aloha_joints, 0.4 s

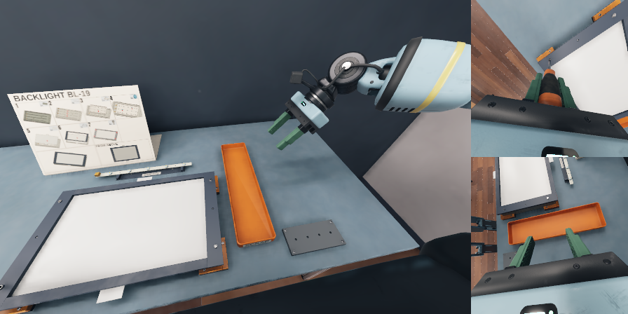R joints 141 53 -116 97 -41 60 118, 516 -196 215, 1 64 -76, 100 0 1, 62. L joints 123 99 -81 125 99 -105 69, 310 477 193, 1 -1 -100, 67 -74 1, 29. Torso joints 429. Base. Head -10 45. Camera 182 -15 491, 70 -13 -70, -18 -98 0
[2.154, 1.734, -1.416, 2.182, 1.734, -1.829, 1.199, 0.26, 2.456, 0.929, -2.028, 1.699, -0.710, 1.051, 2.063, 0.57, 0.429, 0.000, 0.000, 0.000, -0.178, 0.780]

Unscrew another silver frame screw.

[2.129, 1.721, -1.399, 2.184, 1.730, -1.830, 2.092, 0.00, 2.457, 0.928, -2.028, 1.699, -0.710, 1.051, 2.065, 0.57, 0.429, 0.000, 0.000, 0.000, -0.178, 0.780]
